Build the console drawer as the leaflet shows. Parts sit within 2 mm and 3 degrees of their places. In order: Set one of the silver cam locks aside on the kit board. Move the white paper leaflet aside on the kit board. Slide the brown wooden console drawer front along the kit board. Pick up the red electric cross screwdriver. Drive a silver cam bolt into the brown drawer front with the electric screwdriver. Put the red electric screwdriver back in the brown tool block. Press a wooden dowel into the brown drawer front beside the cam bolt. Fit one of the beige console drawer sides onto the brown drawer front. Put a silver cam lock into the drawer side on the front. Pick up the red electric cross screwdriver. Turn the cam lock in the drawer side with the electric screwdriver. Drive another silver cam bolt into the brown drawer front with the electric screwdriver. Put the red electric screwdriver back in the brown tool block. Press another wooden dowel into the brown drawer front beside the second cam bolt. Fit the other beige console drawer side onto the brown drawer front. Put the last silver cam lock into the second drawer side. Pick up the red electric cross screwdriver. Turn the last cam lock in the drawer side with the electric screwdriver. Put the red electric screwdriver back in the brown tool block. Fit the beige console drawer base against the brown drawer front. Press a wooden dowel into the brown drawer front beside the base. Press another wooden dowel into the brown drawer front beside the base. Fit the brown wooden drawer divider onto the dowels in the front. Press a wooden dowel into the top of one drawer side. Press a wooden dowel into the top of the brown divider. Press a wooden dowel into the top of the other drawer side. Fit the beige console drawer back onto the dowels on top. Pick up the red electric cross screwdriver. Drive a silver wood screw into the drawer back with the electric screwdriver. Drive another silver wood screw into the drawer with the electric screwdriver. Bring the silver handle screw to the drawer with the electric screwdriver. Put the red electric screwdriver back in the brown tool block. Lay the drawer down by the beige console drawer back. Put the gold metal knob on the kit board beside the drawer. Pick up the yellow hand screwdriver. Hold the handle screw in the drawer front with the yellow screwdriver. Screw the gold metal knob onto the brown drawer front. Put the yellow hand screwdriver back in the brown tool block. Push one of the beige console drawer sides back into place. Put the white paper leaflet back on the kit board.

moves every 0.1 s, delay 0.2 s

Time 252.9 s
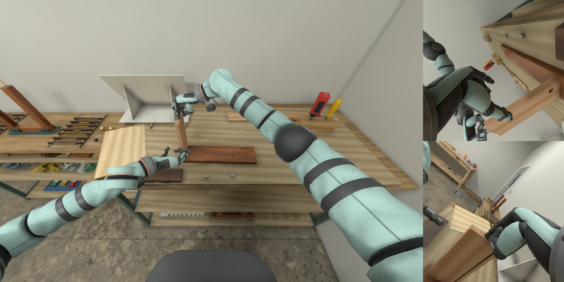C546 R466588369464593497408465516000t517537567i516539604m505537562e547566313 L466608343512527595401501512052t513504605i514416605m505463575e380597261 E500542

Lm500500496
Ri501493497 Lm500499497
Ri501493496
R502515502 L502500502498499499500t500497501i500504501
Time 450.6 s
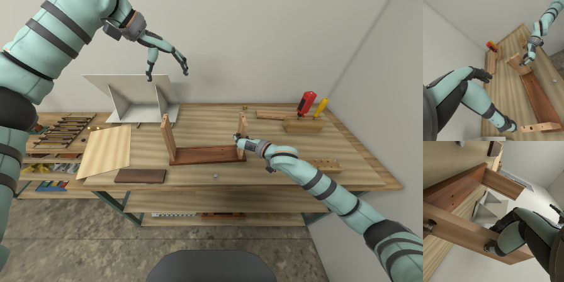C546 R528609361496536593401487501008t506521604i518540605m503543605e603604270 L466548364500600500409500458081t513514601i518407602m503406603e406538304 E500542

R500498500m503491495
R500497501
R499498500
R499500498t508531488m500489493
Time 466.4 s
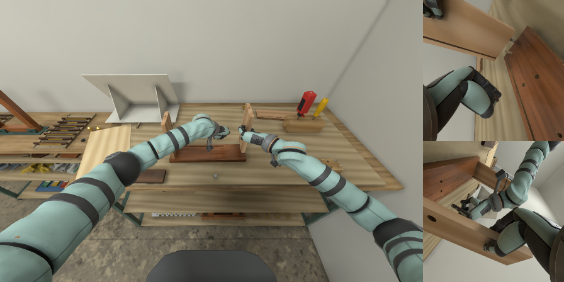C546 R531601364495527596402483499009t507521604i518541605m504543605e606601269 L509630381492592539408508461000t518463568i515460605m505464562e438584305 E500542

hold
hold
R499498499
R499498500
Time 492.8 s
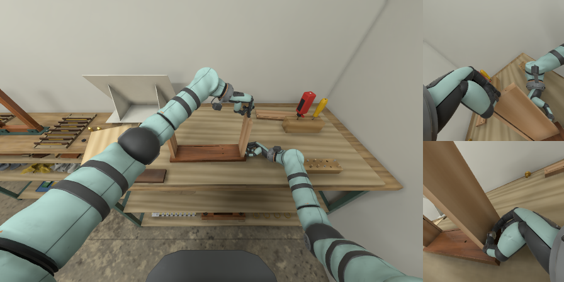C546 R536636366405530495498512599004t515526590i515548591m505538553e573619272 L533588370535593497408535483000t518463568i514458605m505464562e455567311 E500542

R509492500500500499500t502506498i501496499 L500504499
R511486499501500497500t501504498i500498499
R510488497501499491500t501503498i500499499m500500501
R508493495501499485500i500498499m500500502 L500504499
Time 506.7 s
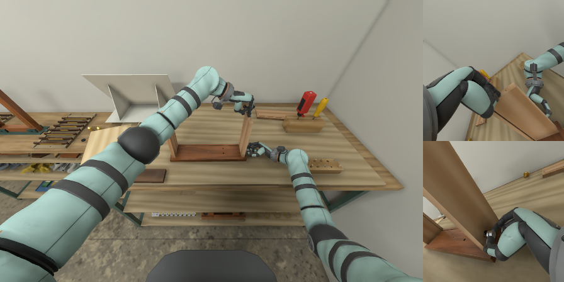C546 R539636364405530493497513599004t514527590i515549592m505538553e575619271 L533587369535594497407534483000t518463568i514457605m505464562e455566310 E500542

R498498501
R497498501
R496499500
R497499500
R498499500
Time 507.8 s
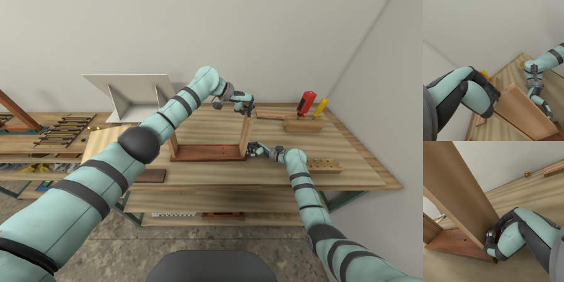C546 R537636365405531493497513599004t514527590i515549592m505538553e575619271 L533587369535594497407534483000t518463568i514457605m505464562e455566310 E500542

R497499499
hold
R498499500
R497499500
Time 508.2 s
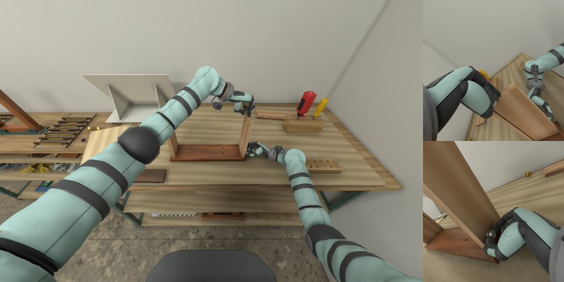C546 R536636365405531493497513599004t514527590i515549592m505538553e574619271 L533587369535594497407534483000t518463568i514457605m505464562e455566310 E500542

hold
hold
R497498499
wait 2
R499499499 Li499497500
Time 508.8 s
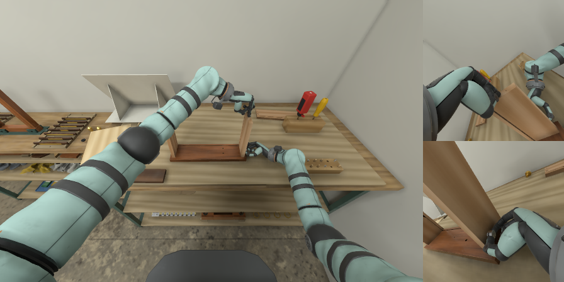C546 R536636365405531494497513599004t514527590i515549591m505538553e574619271 L533587369535594497407534483000t518463568i514458605m505464562e455566310 E500542

Li499496500
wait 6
Rt501504499i501496498
Rt500501500i500499500
Rt500499500i500501500
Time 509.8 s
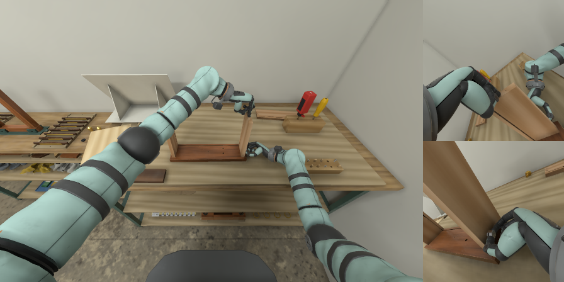C546 R536636365405531493497513599004t514527590i515549591m505538553e574619271 L533587369535594497407534483000t518463568i514457605m505464562e455566310 E500542

Rt500498500i500501500
R499499500t500498500i500502500
Rt500497500i500503500
Ri499504500
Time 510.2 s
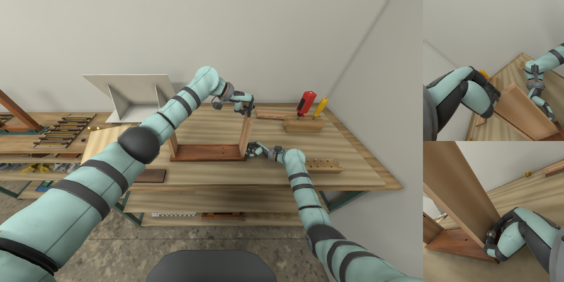C546 R536636364405531493497513599006t514526590i515550591m505538553e574619271 L533587369535594497407534483000t518463568i514457605m505464562e455566310 E500542

hold
Ri499503501 Li499497500
hold
Rt500501500
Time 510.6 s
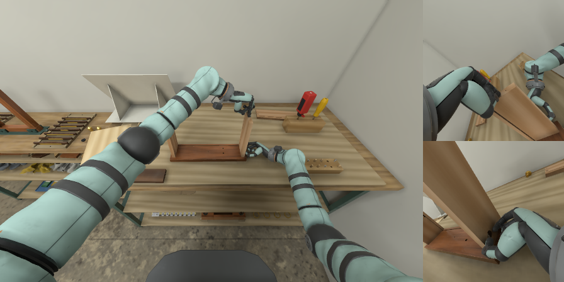C546 R536636365405531493497513599010t514523590i515554591m505538553e574619271 L533587369535594497407534483000t518463568i514457605m505464562e455566310 E500542

hold
hold
R500498500
R502495499
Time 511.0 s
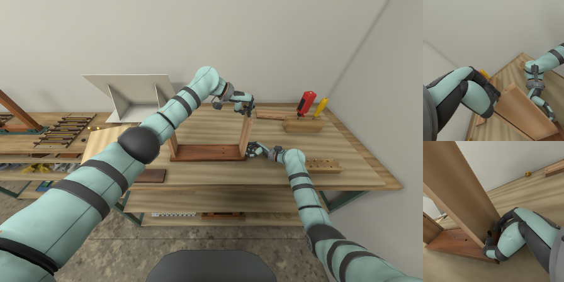C546 R536636365405531493497513599010t514524590i515554591m505538553e574619271 L533587369535594497407534483000t518463568i514457605m505464562e455566310 E500542

R505491499
R507485500m500499504
R508480500500500499500t500497500i500503500m500500505
R507482499501500493500t500496500i500504500m500500505
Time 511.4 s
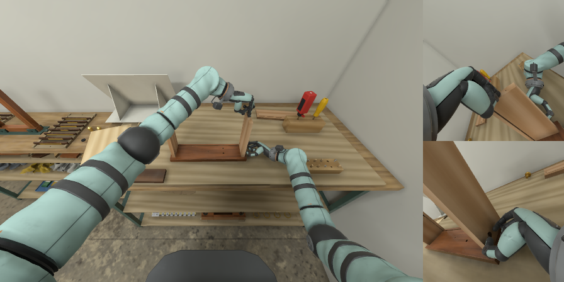C546 R538633364405531494497513599010t514524590i514555592m505538553e576619271 L533587369535594497407534483000t518463568i514457605m505464562e455566310 E500542

R507486499501500487500m500500505
R505491499501499484500m500499504
R503495499502499483500m500499503
R503497499502499482500
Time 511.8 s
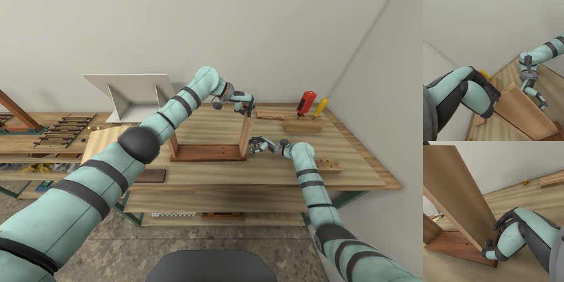C546 R541627364409541494499512599015t514521590i514558592m505537559e580617271 L533587369535594497407534483000t518463568i514457605m505464562e455566310 E500542

R503497498501499482500m500500501
R502497498501499483500
R502497499501499482500
R502497499501498482500e502494507
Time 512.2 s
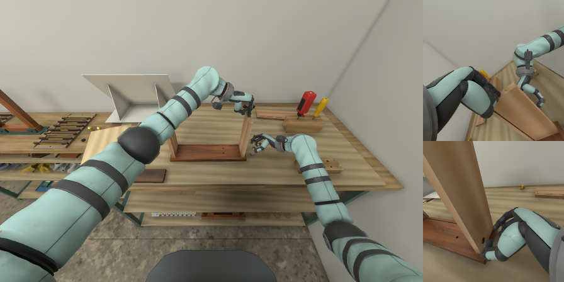C546 R543627364423563494500510599015t514520590i514559592m505536562e585615272 L533587369535594497407534483000t518463568i514457605m505464562e455566310 E500542

R502497499501498482500
R501497498502499483500
R501498498502499483500
R502498499501499482500
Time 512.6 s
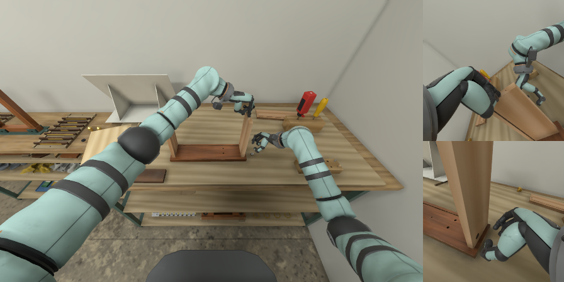C546 R545627364443582494501508600015t514520590i514559592m505536562e587612275 L533587369535594497407534483000t518463568i514457605m505464562e455566310 E500542

R502498499501499482500
R501498498501499482500
R501498498501499482500
R502499498501499482500
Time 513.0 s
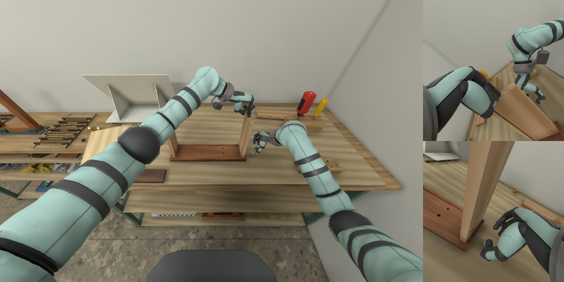C546 R547627363467594496501505600015t514520590i514559592m505536562e588610277 L533587369535594497407534483000t518463568i514457605m505464562e455566310 E500542

R502499499501499483500 Li500498500
R501499499501499483500
R501498498502499482500
R501499498502499482500
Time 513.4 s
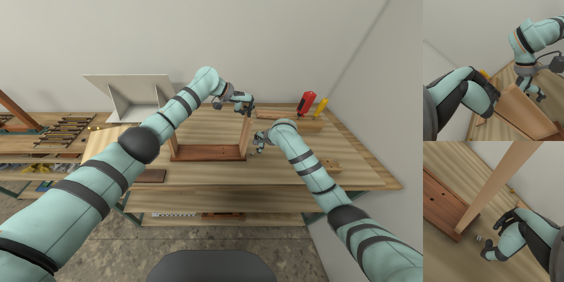C546 R549627362496600497501503600015t514520590i514559592m505536562e587607281 L533587369535594497407534483000t518463568i514457605m505464562e455566310 E500542

R501499498501499483500
R501499499501499485500
R501500499501499488500 Li499498500
hold
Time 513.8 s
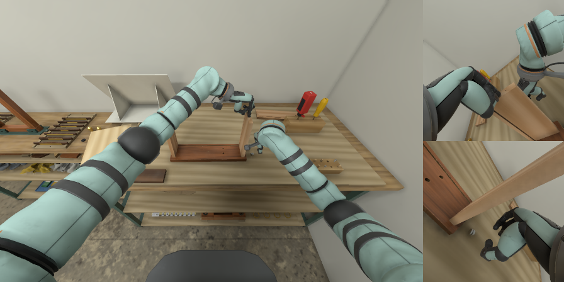C546 R550627362520598500500500600015t514520590i514559592m505536562e585607283 L533587369535594497407534483000t518463568i514457605m505464562e455566310 E500542

hold
hold
R499502500498498507500
R499504501497496514500
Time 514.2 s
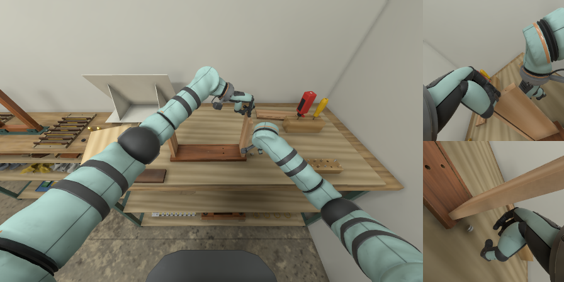C546 R551627362530595501499499600015t514520590i514559592m505536562e584606284 L533587369535594497407534483000t518463568i514457605m505464562e455566310 E500542

R500505502497495517500
R501506502497495518500
R500506503497495518500
R500506503497495518500
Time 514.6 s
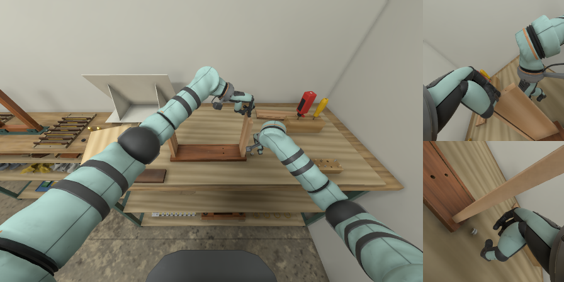C546 R550629362514599498494503600015t514520590i514559592m505536562e587606282 L533587369535594497407534483000t518463568i514457605m505464562e455566310 E500542

R500507502497495518500
R499507502497494518500
R499507502497494518500
R500507503497495518500
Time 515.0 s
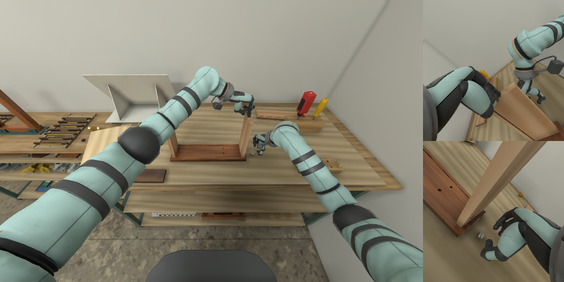C546 R549632363487599493485505599015t514520590i514559592m505536562e591607279 L533587369535594497407534483000t518463568i514457605m505464562e455566310 E500542

R499507503497495517500
R499507502497495517500
R499507502497495518500
R499507503497495517500
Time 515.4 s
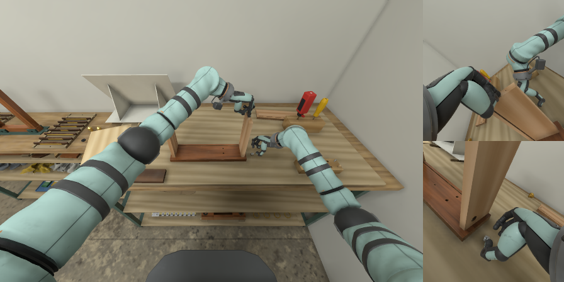C546 R548636364462591486476504597015t514520590i514559592m505536562e591607278 L533587369535594497407534483000t518463568i514457605m505464562e455566310 E500542

R498506502498496515500
R499505501498497511500
R499502500499498506500
R499500500
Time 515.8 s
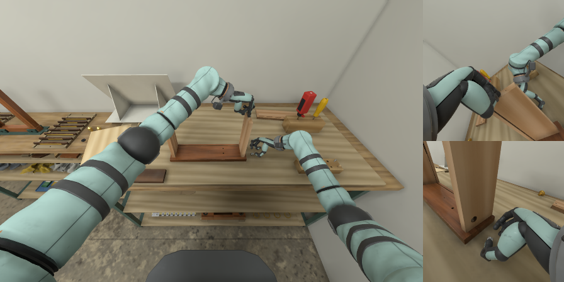C546 R547639365441578479468501595015t514520590i514559592m505536562e588608280 L533587369535594497407534483000t518463568i514457605m505464562e455566310 E500542

hold
hold
R500504500t500502500i500498499
R500509500500499500500i500497499
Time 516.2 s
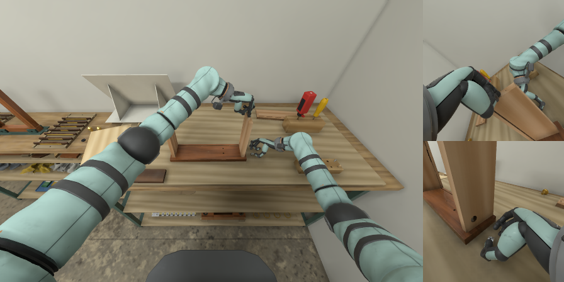C546 R547640366437574477466500594015t514520590i514559592m505536562e586608281 L533587369535594497407534483000t518463568i514457605m505464562e455566310 E500542

R500509500i500498500
R500507500499499499500i500498500
R499505499i500500501
R499504499
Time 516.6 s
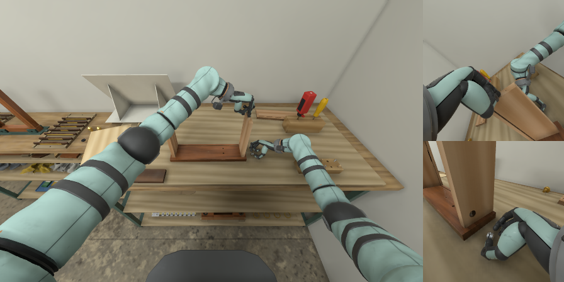C546 R547643366437574477465500594012t514522590i514557591m505536562e585608282 L533587369535594497407534483000t518463568i514457605m505464562e455566310 E500542

hold
hold
hold
Ri500500499
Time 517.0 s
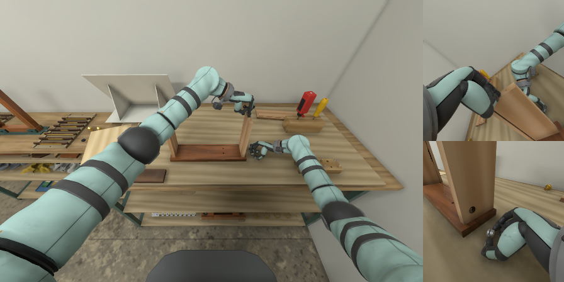C546 R547645366438574476465501594012t514522590i514557592m505536562e584608282 L533587369535594497407534483000t518463568i514457605m505464562e455566310 E500542

Li499497500
R500499500500501500500
R500499500500504500500
R499499499500506500500
hold
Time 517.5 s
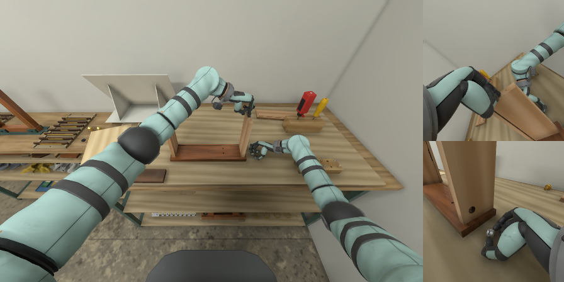C546 R547645366438575476465501594012t514522590i514557591m505536562e585608282 L533587369535594497407534483000t518463568i514457605m505464562e455566310 E500542

hold
hold
Rt500503500i500497500
Rt500505500i500496500
hold
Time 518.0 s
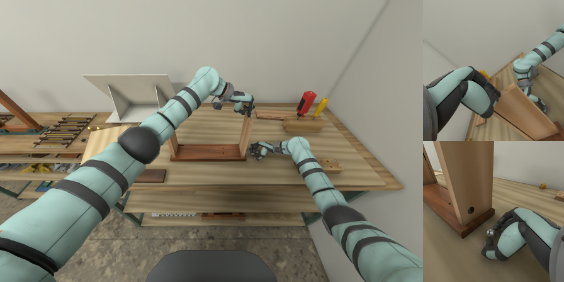C546 R547645366437575479470501595012t514522590i514557591m505536562e585609280 L533587369535594497407534483000t518463568i514457605m505464562e455566310 E500542

Ri500496500
Ri500496500
Rt500501500i500496500
Rt500498500i500499500
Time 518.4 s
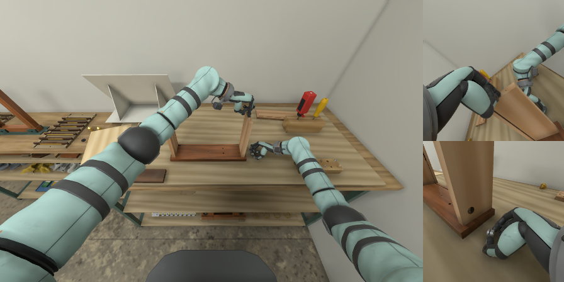C546 R547645366437574479470501595005t514527590i515553591m505536562e585609280 L533587369535594497407534483000t518463568i514457605m505464562e455566310 E500542

Rt500501498i500498498m500500499
Rt501504497i501496497m500500497
hold
Rt501506499i501495499m500500497
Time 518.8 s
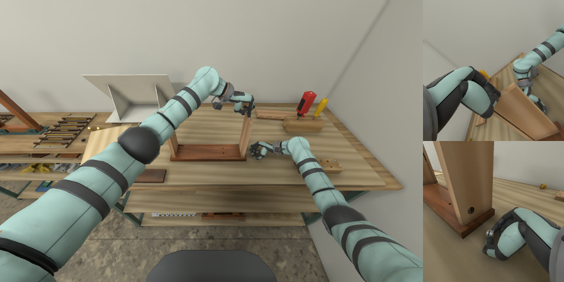C546 R547645366437574479470501595005t514526590i515550591m505536562e585609280 L533587369535594497407534483000t518463568i514457605m505464562e455566310 E500542

Rm500500497
hold
Rt501506498i501495498m500500497
Ri501494498
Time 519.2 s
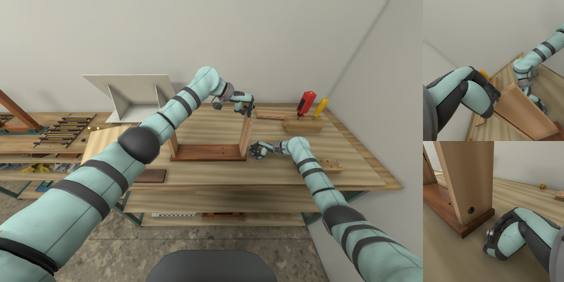C546 R547645366437574479470501595003t515527590i516550591m506537558e585609280 L533587369535594497407534483000t518463568i514457605m505464562e455566310 E500542

R500498500m500500497
R500496500
R499494500
R499493500m500501499
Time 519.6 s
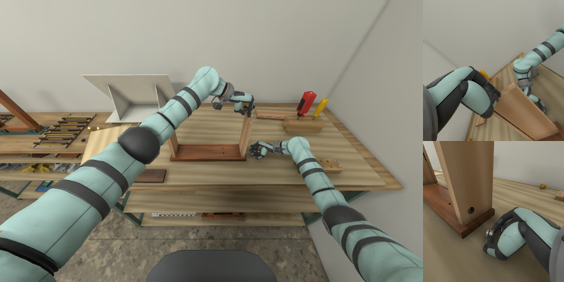C546 R548645366436574479470501595003t515528590i516549592m506537555e585609280 L533587369535594497407534483000t518463568i514457605m505464562e455566310 E500542

R499491499
R499488499
R500488500 Li500497500
R500489500
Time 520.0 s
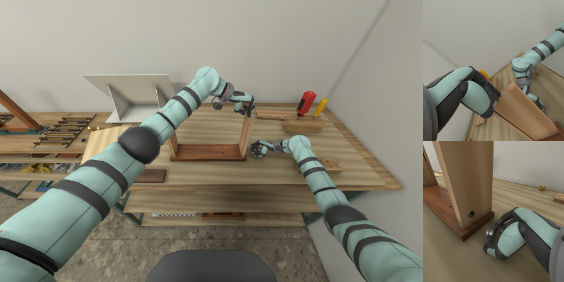C546 R547642366436574480470501595003t515527590i516549592m506537553e586609280 L533587369535594497407534483000t518463568i514457605m505464562e455566310 E500542

R499490499
hold
hold
R499499500500501500500 Li499498500
